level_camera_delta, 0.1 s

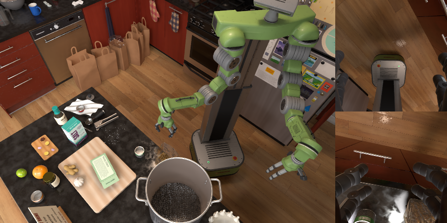R 13 1231 788, 1 100 0, 86 -1 -52, 62, tips 18 -39 147, 18 39 147, -18 39 147, -18 -38 147. L 600 1103 469, 0 100 0, -99 0 -16, 126, tips 18 74 147, 18 -74 147, -18 -74 147, -18 74 147. Base. Camera 1324, 2 79 61, 100 -2 0

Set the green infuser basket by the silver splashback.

R452498497500518501501t500500500i500500500m500500500r500500500 L500500500500500500500 B500500500
